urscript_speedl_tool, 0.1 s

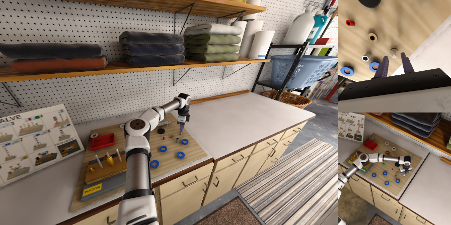R 89 498 619, 0 100 0, 29 0 96, 34. Base. Camera 557, 0 51 86, 100 0 0

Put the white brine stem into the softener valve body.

speedl(in_tool([0.000, -0.001, 0.031, 0.00, 0.00, 0.00]), a=5)
rq_move(176)
set_base([0.000, 0.000, 0.00])
